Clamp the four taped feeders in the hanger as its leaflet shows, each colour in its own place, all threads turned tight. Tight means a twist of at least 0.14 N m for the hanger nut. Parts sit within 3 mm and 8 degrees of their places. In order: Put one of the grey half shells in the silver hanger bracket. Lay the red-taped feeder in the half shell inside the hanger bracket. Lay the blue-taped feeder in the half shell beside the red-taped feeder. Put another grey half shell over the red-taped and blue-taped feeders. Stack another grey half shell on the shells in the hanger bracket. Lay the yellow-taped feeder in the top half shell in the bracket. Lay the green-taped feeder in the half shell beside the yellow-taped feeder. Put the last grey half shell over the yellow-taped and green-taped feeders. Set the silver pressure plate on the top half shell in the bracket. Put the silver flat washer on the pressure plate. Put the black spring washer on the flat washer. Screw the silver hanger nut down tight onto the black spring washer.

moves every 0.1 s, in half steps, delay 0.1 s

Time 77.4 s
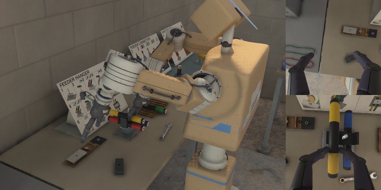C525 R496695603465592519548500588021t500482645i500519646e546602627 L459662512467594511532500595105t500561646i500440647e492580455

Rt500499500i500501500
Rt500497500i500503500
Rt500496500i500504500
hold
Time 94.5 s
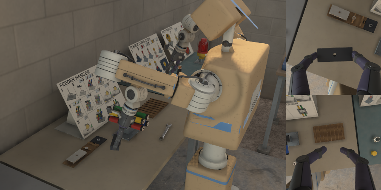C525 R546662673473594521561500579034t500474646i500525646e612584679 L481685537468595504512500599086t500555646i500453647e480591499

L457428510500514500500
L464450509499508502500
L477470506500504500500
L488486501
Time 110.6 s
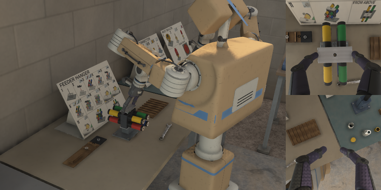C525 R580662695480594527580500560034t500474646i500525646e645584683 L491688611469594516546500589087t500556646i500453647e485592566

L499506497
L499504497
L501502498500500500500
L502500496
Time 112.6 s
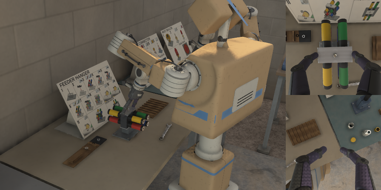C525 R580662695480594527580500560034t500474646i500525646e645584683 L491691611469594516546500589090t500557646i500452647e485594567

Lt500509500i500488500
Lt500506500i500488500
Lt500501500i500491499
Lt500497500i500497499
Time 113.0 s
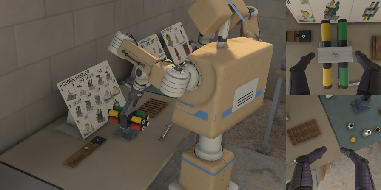C525 R580662695480594527580500560034t500474646i500525646e645584683 L491691611469594516546500589108t500565646i500441647e485594567

Lt500497500
hold
L499490497
L500474496
L500452496
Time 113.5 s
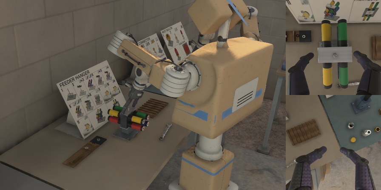C525 R580662695480594527580500560034t500474646i500525646e645584683 L491690611469594516546500589106t500562646i500440646e485594567

L502432496
L501438498
L500468496
L499490497
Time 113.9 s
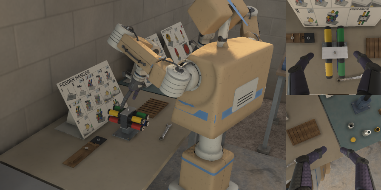C525 R580662695480594527580500560034t500474646i500525646e645584683 L491678611469594516546500589106t500562646i500439646e485586564

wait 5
Li500499500
Lt500504501i500496501
Lt500508501i500491501
Li500489500
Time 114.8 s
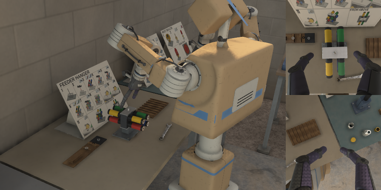C525 R580662695480594527580500560034t500474646i500525646e645584683 L491678611469594516546500589108t500562646i500438647e485585564

Lt500508500i500491500
Lt500506499
Li500498500
Lt500502500
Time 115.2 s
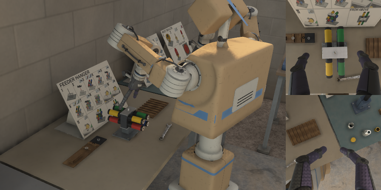C525 R580662695480594527580500560034t500474646i500525646e645584683 L491678611469594516546500589126t500573646i500426647e485585564

hold
L494502490501496498500t500488501i500512500
L482508478502490496500t500488500
L463516462504478491500t500489499i500511499
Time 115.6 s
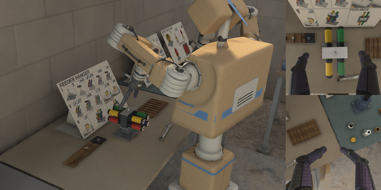C525 R580662695480594527580500560034t500474646i500525646e645584683 L490678611469594516545500589126t500573647i500428647e485586563

L443522445507464486500t500493499i500510499
L429524431509452482500t500494500i500511500
L422524423510442480500t500494500i500512500e443522416
L421524421508434479500t500494500i500512500
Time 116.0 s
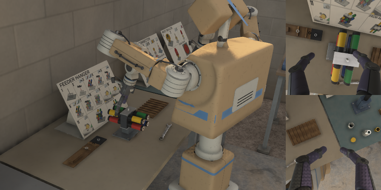C525 R580662695480594527580500560034t500474646i500525646e644584683 L480683601474596513522493597099t500559646i500444647e474590552

L422522423506430479500t500493500i500512496
L421526425506428479500t500493500i500512491
L419532424504426479500t500492500i500513485
L423544426501428480500t500492498i500511487
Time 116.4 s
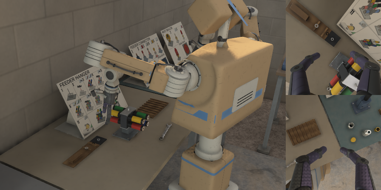C525 R580662695480594527580500560034t500474646i500525646e645584683 L463689585484598508472488595075t500551646i500459643e465595533

L431552432500432482500t500492495i500510492
L440566441498436486500t500492491i500510497
L453578455496442489500t500490488i500506499
L471574472497458492500t500489489i500505500
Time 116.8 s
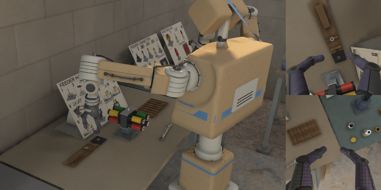C525 R580662695480594527580500560034t500474646i500525646e645584683 L448700571496600503428495569052t500541642i500472631e462604523

L487562485498472495500t500490492i500505500
L498538495499486497500t500493496i500504500
L503514499t500494499
L503500499t500495500
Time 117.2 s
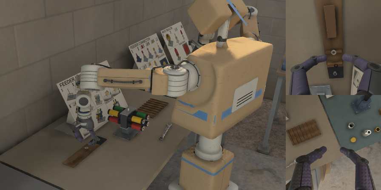C525 R580662695480594527580500560034t500474646i500525646e645584683 L444714567501600500414501551033t500528630i500479631e462613525

L503496499501500503500t500496500
Lt500495499i500504498
Lt500501500i500501500
L501498498t500499499i500504498
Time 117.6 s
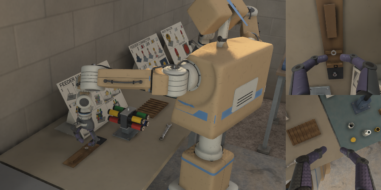C525 R580662695480594527580500560034t500474646i500525646e645584683 L445714567500600500414500550026t500523630i500480630e462614525

L501502498t500499501i500498501
L504512497
L504520497
L503524499
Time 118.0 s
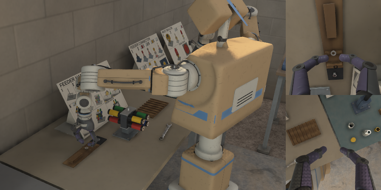C525 R580662695480594527580500560034t500474646i500525646e645584683 L444715567500600500414500551024t500521630i500481630e462614525

L503520499
L503512499500500500500
L501506498
hold
